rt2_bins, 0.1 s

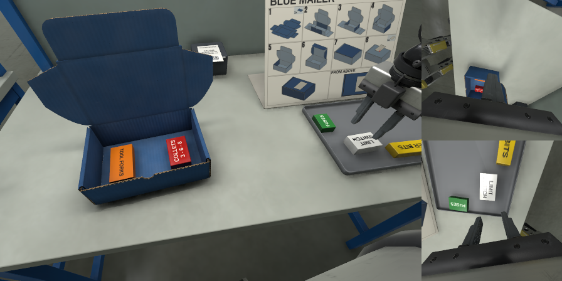R 309 -450 109, 1 1 -100, -98 -19 -1, 42. L 477 310 202, -2 -35 -94, 100 -6 0, 0. Base. Head -18 50. Camera 113 -24 436, 61 -20 -77, -31 -95 0

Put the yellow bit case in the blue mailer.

0 122 106 128 128 127 113 157 128 128 128 128 128 128 254 128 128 128 128 128
